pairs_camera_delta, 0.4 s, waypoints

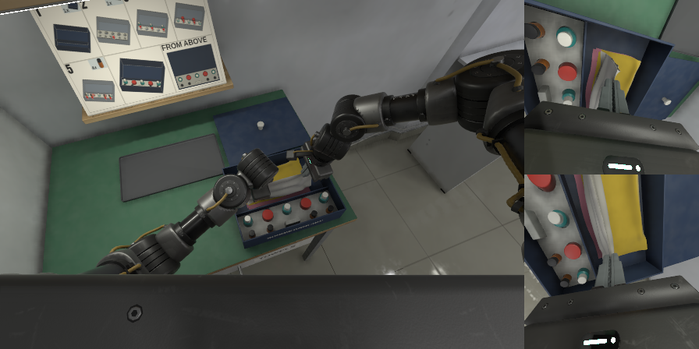R 140 -7 795, -16 35 92, -31 -90 29, 2. L -22 39 768, -6 25 97, -30 -93 22, 2. Base. Head 0 60. Camera 801, 0 -50 -87

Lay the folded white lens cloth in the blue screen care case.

R: position x=-14 y=-17 z=+57 rotation rx=-1.5 ry=+0.5 rz=-0.3 grip=-2 | L: position x=-14 y=-17 z=+57 rotation rx=-4.1 ry=+1.7 rz=-0.5 grip=-2 | base forward=+0 left=+0 turn_left=+0.0 | head pan=+0.1 tilt=+0.0
